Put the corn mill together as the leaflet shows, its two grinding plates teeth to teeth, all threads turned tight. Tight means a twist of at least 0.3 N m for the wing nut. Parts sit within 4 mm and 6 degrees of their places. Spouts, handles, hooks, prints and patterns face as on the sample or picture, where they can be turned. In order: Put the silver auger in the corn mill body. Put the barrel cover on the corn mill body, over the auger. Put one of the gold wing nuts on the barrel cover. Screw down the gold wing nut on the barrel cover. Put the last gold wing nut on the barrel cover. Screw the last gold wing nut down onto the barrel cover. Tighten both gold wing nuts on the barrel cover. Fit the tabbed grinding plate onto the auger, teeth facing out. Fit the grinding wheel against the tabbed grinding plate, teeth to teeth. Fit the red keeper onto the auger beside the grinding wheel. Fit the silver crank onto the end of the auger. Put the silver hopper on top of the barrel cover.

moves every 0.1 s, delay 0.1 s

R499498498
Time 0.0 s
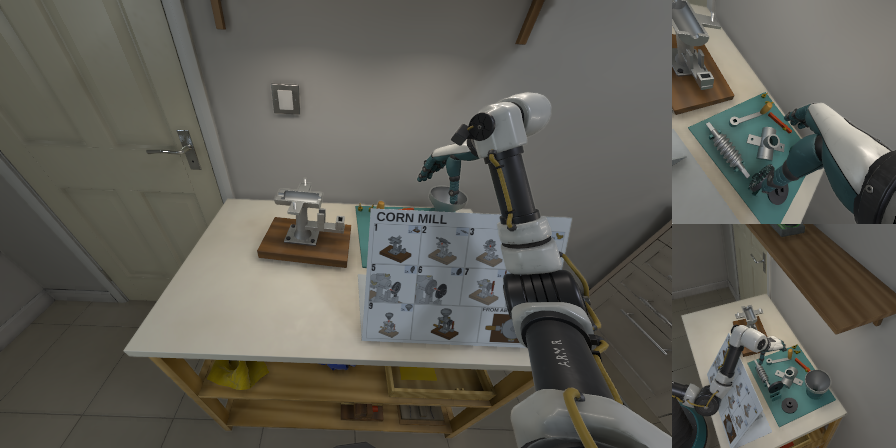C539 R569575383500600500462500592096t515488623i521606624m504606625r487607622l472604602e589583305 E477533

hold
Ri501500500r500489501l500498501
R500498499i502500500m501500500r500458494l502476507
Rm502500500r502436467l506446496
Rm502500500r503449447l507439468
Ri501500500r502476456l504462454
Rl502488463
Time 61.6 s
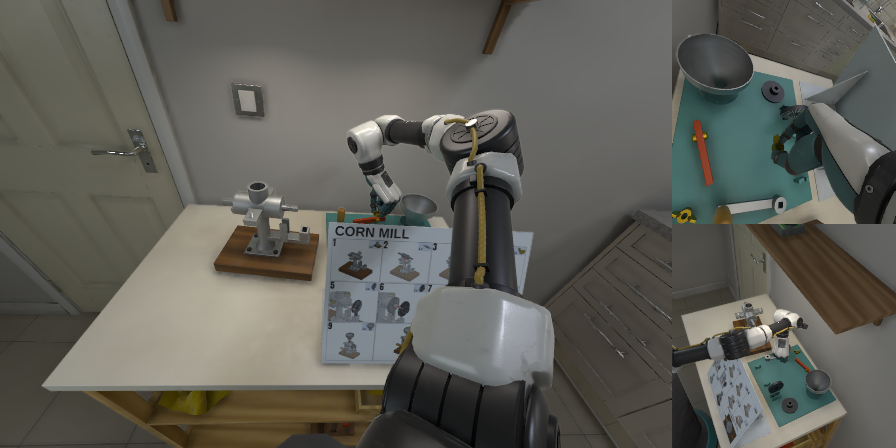C538 R542602396490599511585514449006t517530624i516557626m506545563r490543556l478542551e557529334 E448534

R482491485500516502500
R477490482500520502500t500511497i502487496
R474489481499523503500
R472488481499524503500
R473488481499523503500
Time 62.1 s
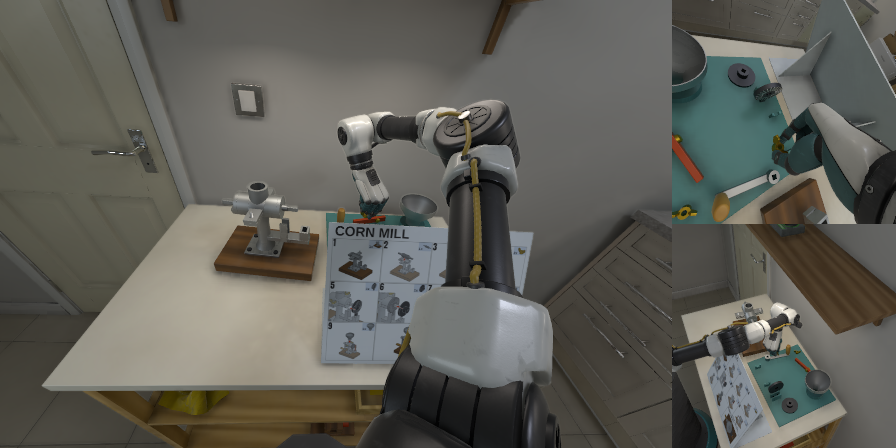C538 R528597387492599514556516419006t516530624i516557626m506545563r490543556l478542551e554526334 E448534

R473488481499523503500
R472488482499524503500
R472488483499523503500
R472487483498523503500
R472487484498523503500
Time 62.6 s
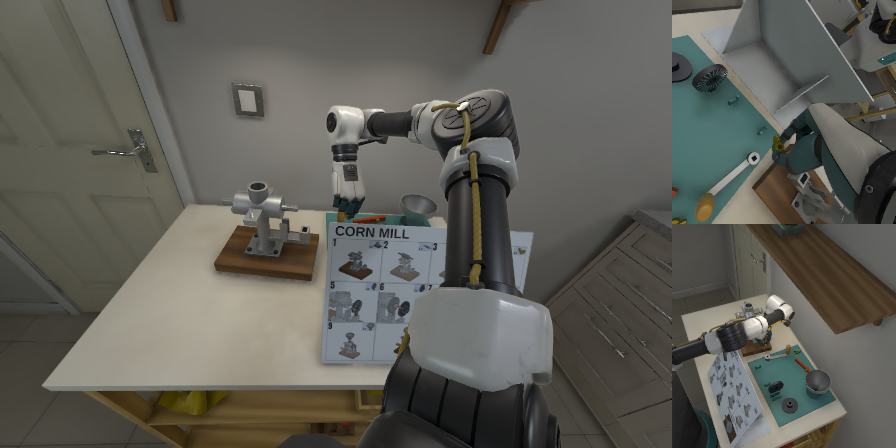C538 R514592379494599515519516403006t516530624i516557626m506545563r490543556l478542551e552524334 E448534

R472487484498524503500
R472488485498524503500
R472487485498524503500
R472487486497523502500
R471486486497523502500
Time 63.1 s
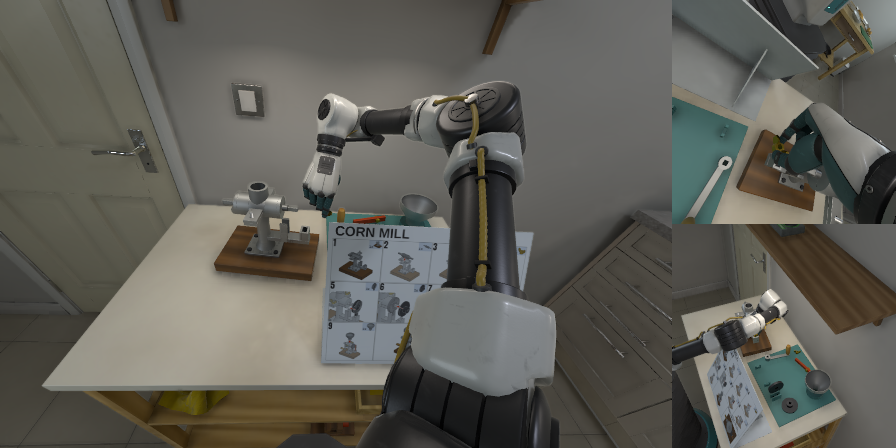C538 R499586372496599513475512404006t516530624i516557626m506545563r490543556l478542551e552521332 E448534

R471486487497523503500
R471486488497523503500
R471487488497524502500
R471487489497524502500
R471487489497523503500
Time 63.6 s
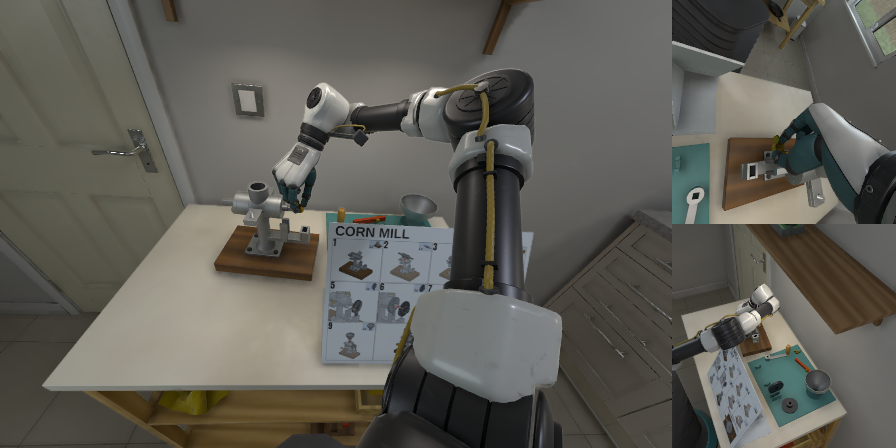C538 R483579366498600508436505424006t516530624i516557626m506545563r490543556l478542551e553517330 E448534

R472488490497523503500t500511497
R471490492497524503500
R470491494497524503500
R471495497497523502500
R471499500498522502500
